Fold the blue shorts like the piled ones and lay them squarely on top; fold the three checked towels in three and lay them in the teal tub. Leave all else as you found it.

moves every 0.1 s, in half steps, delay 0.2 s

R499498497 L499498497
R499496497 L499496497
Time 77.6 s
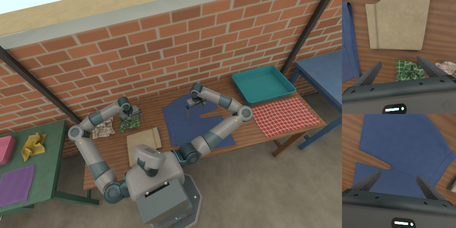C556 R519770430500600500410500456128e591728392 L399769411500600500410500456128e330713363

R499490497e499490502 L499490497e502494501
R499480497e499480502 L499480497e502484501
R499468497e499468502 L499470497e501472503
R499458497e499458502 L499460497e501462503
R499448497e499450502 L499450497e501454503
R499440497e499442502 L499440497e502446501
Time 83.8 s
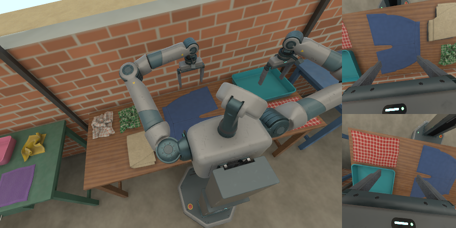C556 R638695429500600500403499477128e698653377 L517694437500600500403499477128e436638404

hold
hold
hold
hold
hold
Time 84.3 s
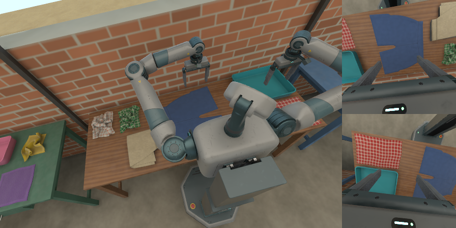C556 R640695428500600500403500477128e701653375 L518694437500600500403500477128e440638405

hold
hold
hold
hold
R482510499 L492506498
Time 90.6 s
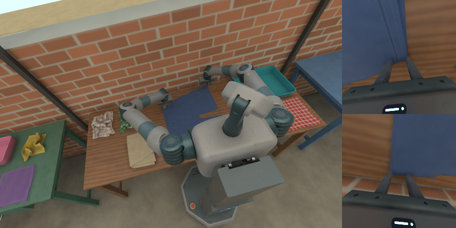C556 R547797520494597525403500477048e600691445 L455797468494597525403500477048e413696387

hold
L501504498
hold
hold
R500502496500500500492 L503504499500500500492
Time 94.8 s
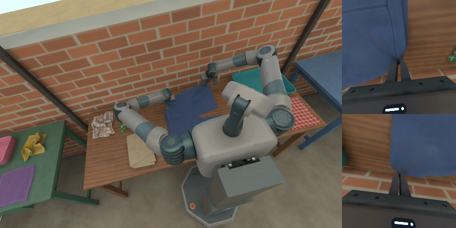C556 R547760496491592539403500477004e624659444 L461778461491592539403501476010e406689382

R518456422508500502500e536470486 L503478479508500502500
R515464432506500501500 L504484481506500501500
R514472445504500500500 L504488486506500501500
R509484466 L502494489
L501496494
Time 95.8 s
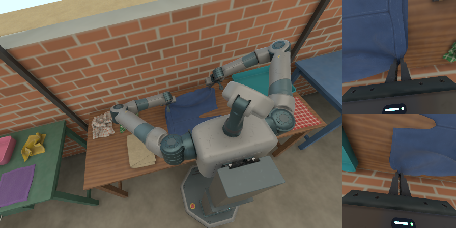C556 R551751480490589544403500477004e633652441 L462774457490589544403501477010e403689379

hold
hold
hold
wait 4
B497500500
B489500500
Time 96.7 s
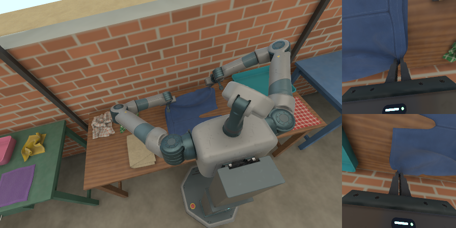C556 R551751480490589544403501477004e633652441 L462774457490589544403501477010e403689379

B477500500
R502494492502500501500 B464500500
B452500500
B443500500
B437500499
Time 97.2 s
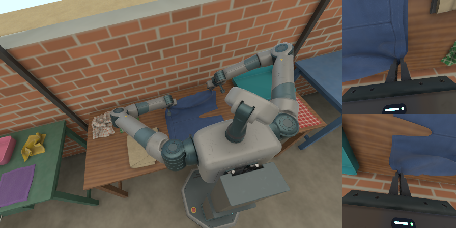C556 R554751467490589544403500477004e637652428 L465775444490589544403501477010e406688366

B433500499
B432500500
B433500500
B437500500
B443500500
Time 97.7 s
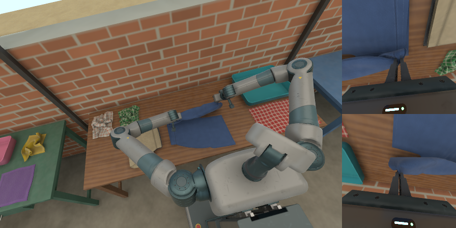C556 R562751430490589544403500477004e644652395 L474774408490589544403501477010e414689334

B452500500
B463500500
R501500503 B475500500
B487500500
hold
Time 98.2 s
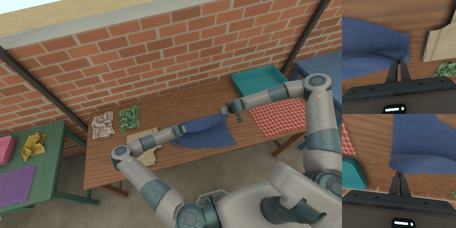C556 R567751411490589545403500477004e649653373 L478774389490589545403501477010e419689312

hold
hold
hold
hold
hold
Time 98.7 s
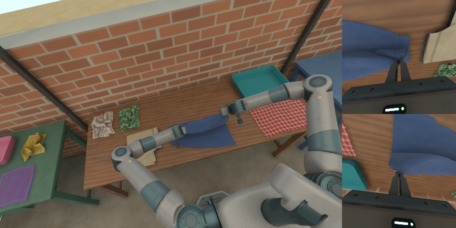C556 R567751411490589544403500477004e650652372 L478774388490589544403501477010e419689311

hold
hold
hold
hold
hold
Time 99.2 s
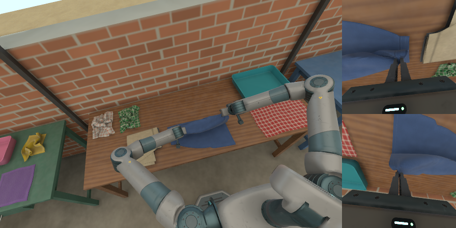C556 R567751411490589544403500477004e650652372 L478774388490589544403501477010e419689310

hold
hold
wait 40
R499490506502500501500 L498492508502500501500
R496480519 L497488521
R493468535504500500500 L493480540504500500500
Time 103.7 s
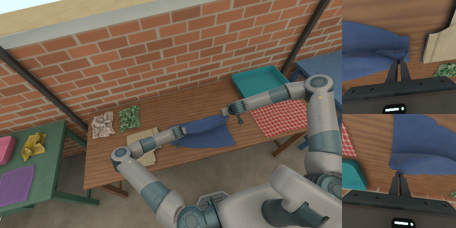C556 R567750411489589545403500477004e650652372 L478774389490589545403500477010e419689310

R490460548506500501500 L490476552506500501500
R489456558508500502500 L486470564508500502500
R487452565508500502500 L486468571510500503500
R486452571508500502500 L484464574510500503500
R485452572511500502500 L484466574510500503500
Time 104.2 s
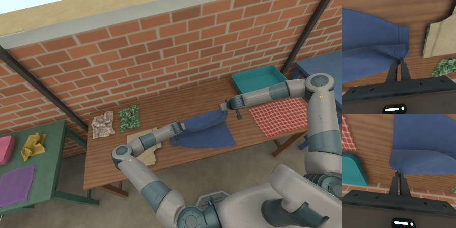C556 R565744420489587548403500477004e648649371 L476770399489587548403500477010e421687313

R484456574511500502500e474488505 L482466573508500502500
R482458573511500502500e471490506 L485468572508500502500
R483460571508500502500e468490507 L484466570508500502500
R485464568508500502500 L486468564510500503500
R487470557508500502500 L487472553508500502500
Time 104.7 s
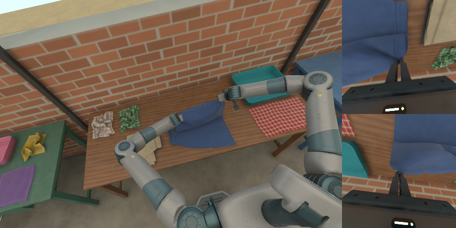C556 R561735437487584553403500477004e644646372 L472763416487584553403500477010e425684318

R490478545 L491480539506500501500
R494486526 L493486524
hold
hold
hold
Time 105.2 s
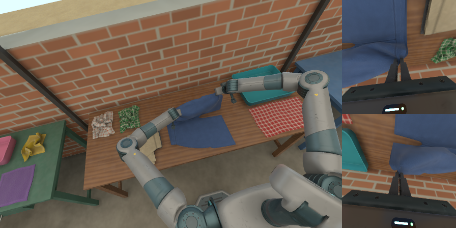C556 R559732445487582555403500477004e641646373 L470760422487582555403500477010e427683321

hold
L501498498
hold
hold
hold
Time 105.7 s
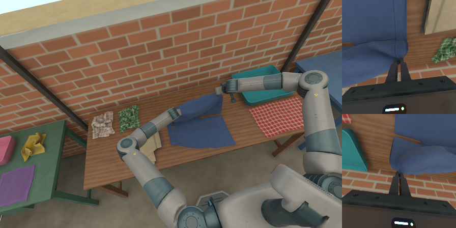C556 R559731445487582555403500477004e641646373 L470760423487582555403500477010e427683321

hold
hold
hold
hold
hold
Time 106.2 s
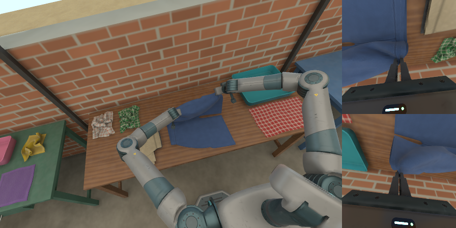C556 R559731445487582555403500477004e641646373 L470760423487582555403500477010e427683321

hold
R503506490 L502502492
R504514481 L503508488
R508528470 L504516481
R510538459 L504520477
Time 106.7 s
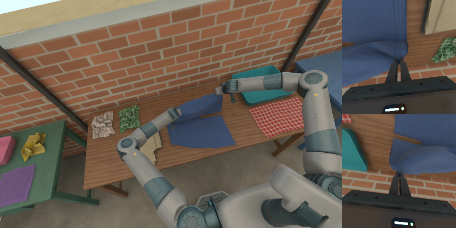C556 R559732444487582555403500477004e641646373 L471761422487582555403500477010e427683320

R512548452 L506526474
R513552447 L508528470
R514554445 L507530469
R514554445 L508530467
R514556445 L508532467
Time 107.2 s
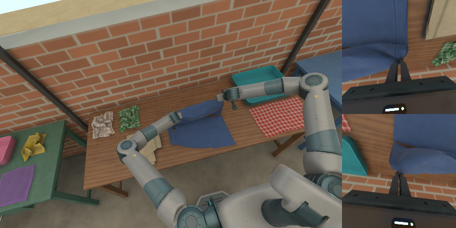C556 R561742435487582556403500477004e644651373 L472766417487582556403500477010e426686319

R514556445 L508530467
R512556444 L508530467
R512556444 L507530469
R512556444e503538502 L507532469
R514556445e506536501 L507530469
